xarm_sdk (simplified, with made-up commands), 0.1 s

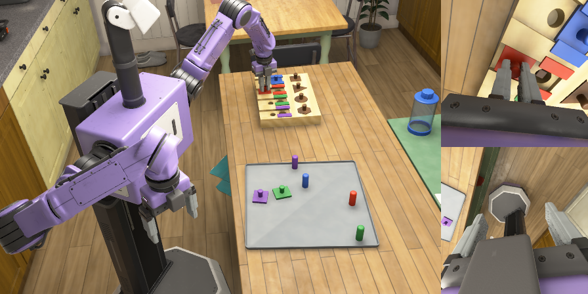R 375 -330 340, 0 0 -100, -41 -91 0, 94. L 173 684 64, 0 0 -100, 72 70 0, 16. Base. Camera 824 -863 1082, -39 68 -62, 89 45 -8
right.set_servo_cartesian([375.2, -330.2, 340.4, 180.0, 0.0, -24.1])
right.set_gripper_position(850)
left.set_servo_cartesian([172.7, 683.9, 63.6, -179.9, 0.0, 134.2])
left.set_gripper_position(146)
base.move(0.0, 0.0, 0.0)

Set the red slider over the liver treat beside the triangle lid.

right.set_servo_cartesian([375.4, -329.8, 340.3, 179.9, 0.0, -24.1])
left.set_servo_cartesian([178.2, 686.0, 62.4, -179.9, 0.1, 134.3])
left.set_gripper_position(1)
